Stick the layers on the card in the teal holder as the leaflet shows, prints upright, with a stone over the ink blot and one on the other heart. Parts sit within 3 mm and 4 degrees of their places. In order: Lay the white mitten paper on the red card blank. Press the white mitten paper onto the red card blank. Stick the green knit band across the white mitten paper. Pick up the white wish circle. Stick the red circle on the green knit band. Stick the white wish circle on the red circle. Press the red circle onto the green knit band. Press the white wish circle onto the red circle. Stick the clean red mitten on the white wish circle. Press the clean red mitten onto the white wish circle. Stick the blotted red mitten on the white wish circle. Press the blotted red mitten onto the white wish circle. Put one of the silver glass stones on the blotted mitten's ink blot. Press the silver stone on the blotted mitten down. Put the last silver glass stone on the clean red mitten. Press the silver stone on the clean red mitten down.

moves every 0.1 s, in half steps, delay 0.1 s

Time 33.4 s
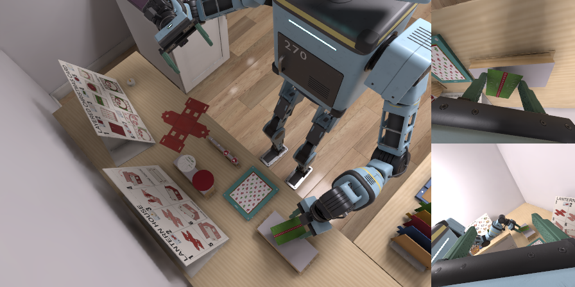C565 R466667394552506415418533452110e454719492 L540775295459590486530499405063e621753343

L463498534500538500500
L465500533500536500500
L465500533500536500500e476496491
L466502535501536497500
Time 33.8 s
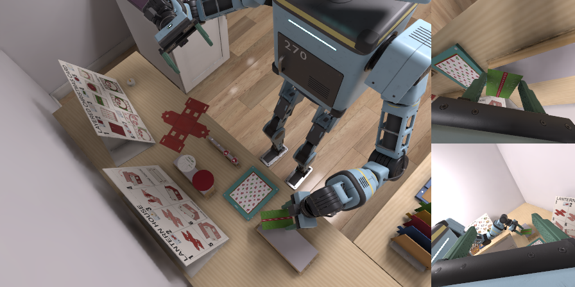C565 R466667394552506415418533452110e454719492 L531775303457590498502499400063e617752340

L466504535501536497500
L467506533500536500500
L467506533500536500500
L467508533500536500500
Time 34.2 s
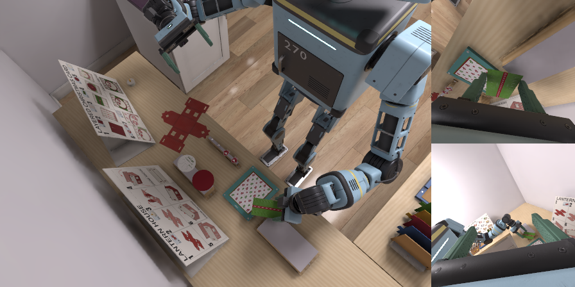C565 R466668394552506415418533452110e454719492 L524775311459591510474499404063e611750338

L467510533500536500500
L467512533500536500500
L467514533502536499500
L469518532501536497500
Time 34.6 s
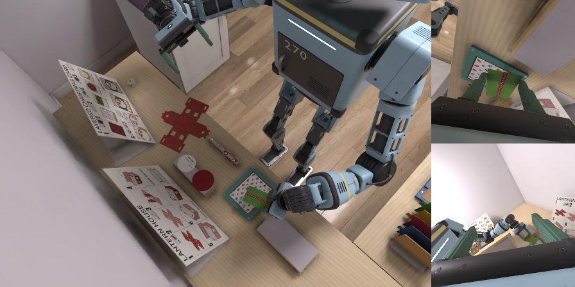C565 R466667394552506415418533452110e454719492 L516778318464591521448499415063e603749336

L473522526499530498500
L478526522500526500500
L484530516500520500500
L491530510500512500500
